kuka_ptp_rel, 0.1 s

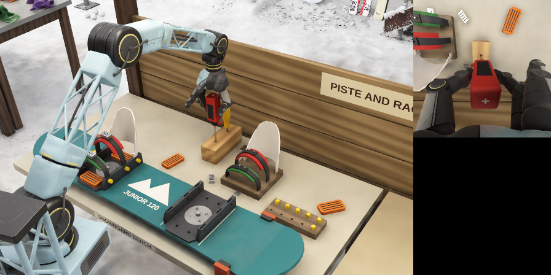R joints 12 44 -4 73 5 64 -92, 841 -195 222, 0 4 -100, 27 96 4, 34, tips 0 -28 174, 30 106 172, 0 29 177, -30 95 176. Torso joints 544. Base. Camera -652 -810 1239, 75 33 -58, 36 -93 -6

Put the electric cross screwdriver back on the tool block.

PTP_REL {A1 0.01, A2 0.30, A3 0.04, A4 0.16, A5 0.00, A6 -0.45, A7 0.00}
GRIP(19.5)
